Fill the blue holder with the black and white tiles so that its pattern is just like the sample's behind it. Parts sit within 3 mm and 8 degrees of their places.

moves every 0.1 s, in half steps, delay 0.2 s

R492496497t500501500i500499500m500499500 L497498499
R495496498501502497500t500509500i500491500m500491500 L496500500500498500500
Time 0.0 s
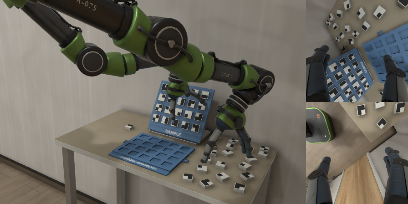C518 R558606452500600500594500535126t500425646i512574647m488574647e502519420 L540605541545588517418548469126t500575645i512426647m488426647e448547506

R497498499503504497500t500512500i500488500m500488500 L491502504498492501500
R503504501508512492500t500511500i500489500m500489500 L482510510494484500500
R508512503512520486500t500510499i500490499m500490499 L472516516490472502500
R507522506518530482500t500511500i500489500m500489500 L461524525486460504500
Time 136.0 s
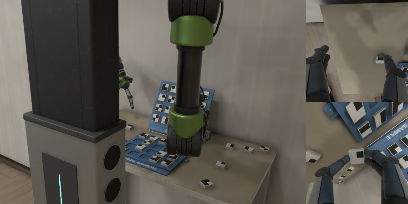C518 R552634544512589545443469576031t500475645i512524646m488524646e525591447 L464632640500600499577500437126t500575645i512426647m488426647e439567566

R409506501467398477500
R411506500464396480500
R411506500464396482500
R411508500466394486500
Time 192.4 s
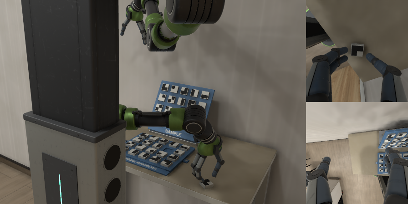C518 R480542632497596527583517447126t500425645i512574646m488574646e509530531 L553645487500600500591500542043t500531646i512471647m488470646e453588498

L500532500t500496500i500505500m500504500
L500522500t500495500m500510500
Lt500495500i500505500m500506500
Lt500495500i500505500m500505500
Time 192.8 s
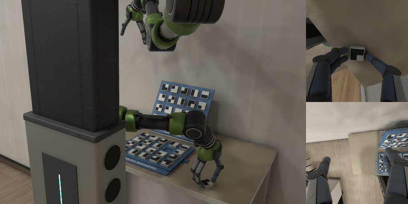C518 R480542632497596527583517447126t500425645i512574646m488574646e509530531 L553650487499600500591500541040t500529646i512472647m488472646e453588498

Lt500499500i500505500m500499500
Lt500498499i500502499m500502499
Lt500495499i500504499m500505499
Lt500491497i500505498m500508498
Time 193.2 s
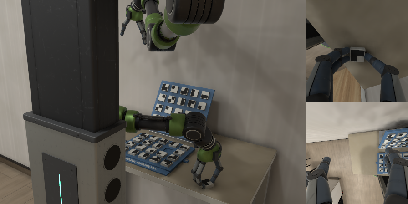C518 R480542632497596527583517447126t500425645i512574646m488574646e509530531 L553651487500600500591500541034t500527646i512476647m488476647e453588498

Lt500490497i500506498
Li500507498
hold
hold
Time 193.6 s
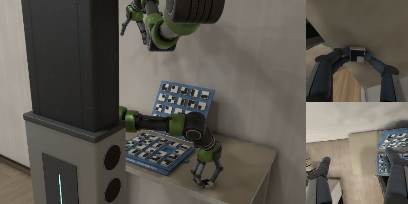C518 R480542632497596527583517447126t500425645i512574646m488574646e509530531 L553651487500600500591500541032t500525645i512476647m488477646e453588498

L501498497t500492498
L501486497
L499470498
L498446501500494500500
L495432504500484500500
L491432515498456496500
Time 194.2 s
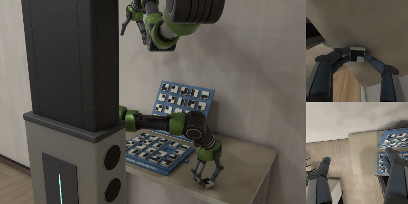C518 R480542632497596527583517447126t500425645i512574646m488574646e509530531 L553650487500600500591500541032t500525645i512476647m488477646e453588498

L483446527497428493500
L479466537495406487500
L476480542492398482500
L476490542490394476500
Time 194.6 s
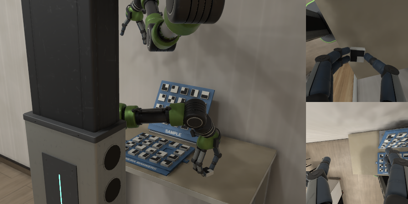C518 R480542632497596527583517447126t500425645i512574646m488574646e509530531 L552639490502600499581499559032t500525645i512476647m488477646e453588498

L475492543486394471500
L474492541482396468500
L474492541479398465500
L476492540475400465500
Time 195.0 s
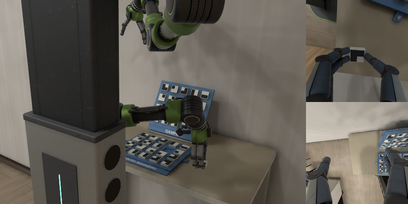C518 R480542632497596527583517447126t500425645i512574646m488574646e509530531 L548636497516599497533497594032t500525645i512476647m488477646e450589499

L476492540471402467500
L476492540465402469500
L476494540460402471500
L476494542456402473500
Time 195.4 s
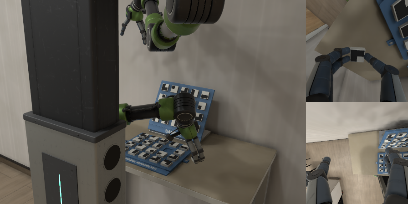C518 R480542632497596527583517447126t500425645i512574646m488574646e509531531 L544635504537593499475511596032t500525645i512476647m488477646e444590501

L476494542453404476500
L476496542453404481500
L476496542450404484500
L476498542448404489500
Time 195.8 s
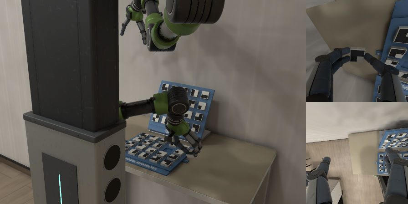C518 R480542632497596527583517447126t500425645i512574646m488574646e509531531 L541634512552586502432539563032t500525645i512476647m488477646e438591503

L478498542446406490500
L478498542447406492500
L478500542447406492500
L476500542445404493500
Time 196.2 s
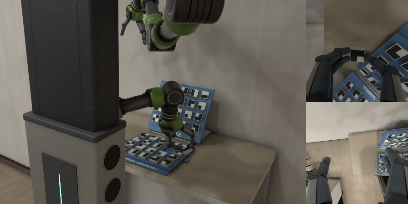C518 R480542632497596527583517447126t500425645i512574646m488574646e509531531 L537633519556583507417556504032t500525645i512476646m488477646e436591504

L478502542446404494500
L478502542447404503500
L480502541449406508500
L482504540450406514500
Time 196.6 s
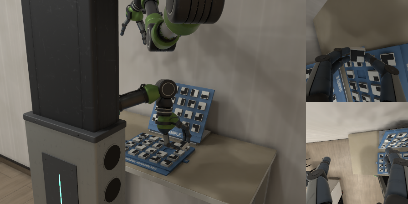C518 R480542632497596527583517447126t500425645i512574646m488574646e509531531 L533633527554583512435550443032t500525645i512476646m488477646e433591504

L482506540451404518500
L484506539455402523500
L482508540459402526500
L484508539463402531500
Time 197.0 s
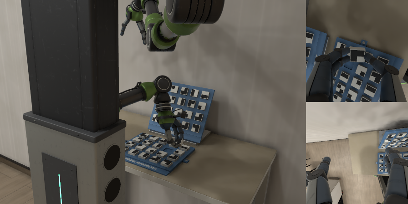C518 R480542632497596527583517447126t500425645i512574646m488574646e509531531 L529634534541590513476524406032t500525645i512476647m488477646e434591505

L484508539466402532500
L483510537470400532500
L483514537476400530500
L486524534483408522500
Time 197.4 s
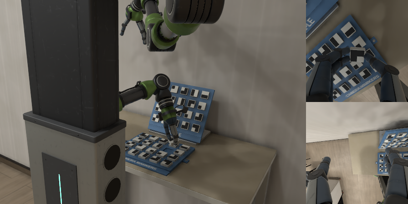C518 R479542632497596527583517447126t500425645i512574646m488574646e509531531 L526636541519598508530502405032t500525645i512476647m488477646e438591507

L486534530491420515500
L488538518497444508500
L493536509499468503500
L498524501
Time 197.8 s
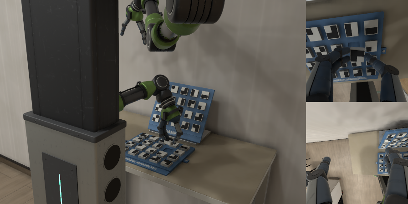C518 R480542632497596527583517447126t500425645i512574646m488574646e509531531 L523640547501600501575499434032t500525645i512476647m488477646e439591509

L499512498502496499500
hold
hold
hold
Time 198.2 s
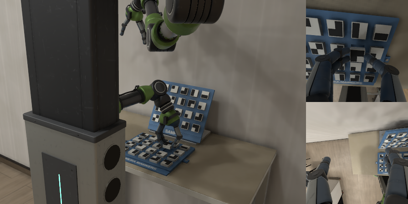C518 R479542632497596527583517447126t500425645i512574646m488574646e509531531 L522645549500600500584500445032t500525645i512476647m488477646e437591508

hold
L501508497
L502516499498502501500
L502522499
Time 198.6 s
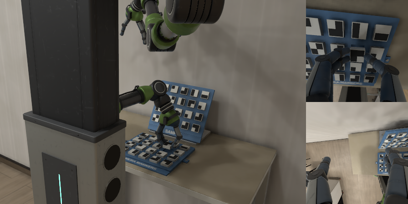C518 R479542632497596527583517447126t500425645i512574646m488574646e509531531 L522645549500600501584500446032t500525645i512476647m488477646e437591507

L502520499
L501514497
L501510497t500494499i500505499m500506499
Lt500498500i500502500m500502500
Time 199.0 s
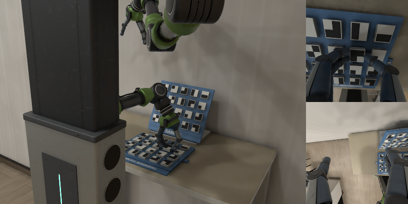C518 R480542632497596527583517447126t500425645i512574646m488574646e509531531 L522648549500600500583500445032t500525645i512476647m488477646e438591508

L501502497t500501500i500499500m500499500
Lt500502500i500498500m500498500
Lt500502500i500497500m500497500
hold
hold
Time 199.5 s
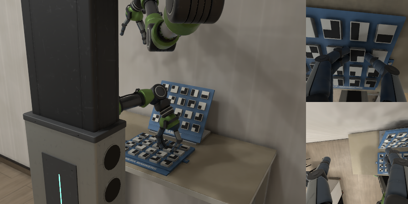C518 R479542632497596527583517447126t500425645i512574646m488574646e509531531 L522649549500600500583500445034t500527645i512475647m488476647e438591508

Li500498500
Lt500502500
Li500498500m500498500
Lt500502499
Li500497501
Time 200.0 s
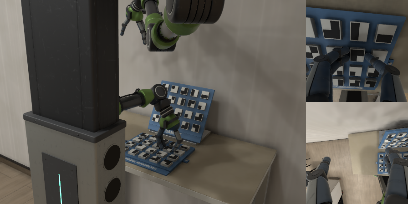C518 R479542632497596527583517447126t500425645i512574646m488574646e509531531 L522649549500600500583500445036t500527645i512474646m488474646e438591508

hold
hold
Lm500498500
Lt500502501
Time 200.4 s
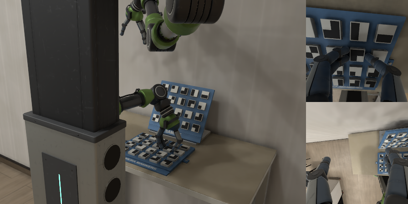C518 R480542632497596527583517447126t500425645i512574646m488574646e509531531 L522649549500600500583500445037t500528644i512474646m488474646e438591508

L499492498i500496500m500498500
L499482498t500503501
L501466497
L501452497t500499500i500499500
L501440497i500501500
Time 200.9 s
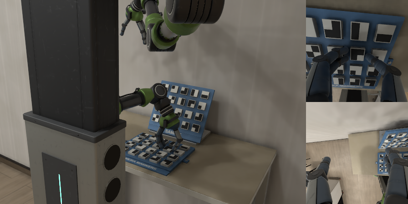C518 R480542632497596527583517447126t500425645i512574646m488574646e509531531 L522648549500600500583500445041t500530645i512471647m488473646e437591508

L497428499t500505500i500496500m500494500
L487410501t500514500i500487500m500486500
L474396504t500522500i500479500m500478500
L444402512501498502500t500526500i500474500m500474500
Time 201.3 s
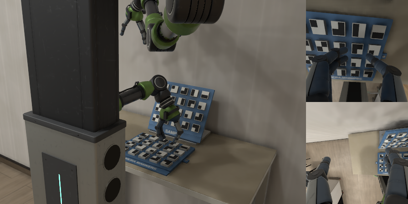C518 R479542632497596527583517447126t500425645i512574646m488574646e509531531 L522638549500600500583500445045t500531645i512469647m488470646e438591508

L417422519501496502500t500527500i500474500m500474500
L403452523501494502500t500526500i500474500m500474500
L405478522500494500500
L426494515i500491499
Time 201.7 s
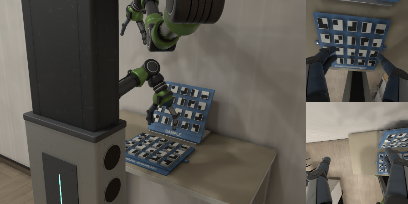C518 R480542632497596527583517447126t500425645i512574646m488574646e509531531 L512622552500600500584500446106t500562646i512439647m488440647e436591507

L450500510
L476500504501498502500
hold
hold
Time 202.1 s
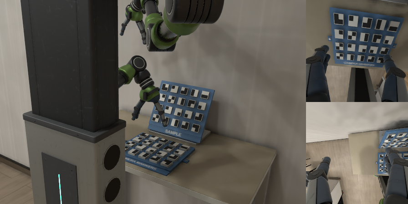C518 R479542632497596527583517447126t500425645i512574646m488574646e509531531 L500621555501600500585499448126t500576645i512426647m488426647e430591502

hold
hold
hold
hold
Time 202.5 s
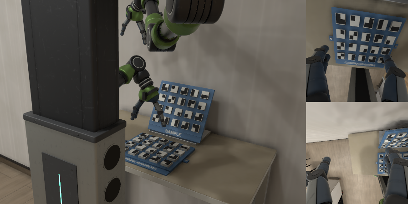C518 R480542632497596527583517447126t500425645i512574646m488574646e509531531 L500621555500600500586500449126t500576645i512426647m488426647e430591502

hold
hold
hold
hold
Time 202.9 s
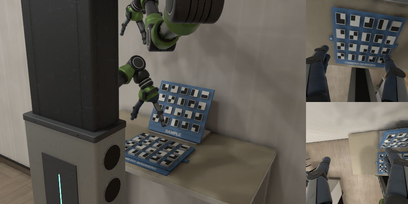C518 R479542632497596527583517447126t500425645i512574646m488574646e509531531 L499621555500600500586500449126t500576645i512426647m488426647e430591502

done
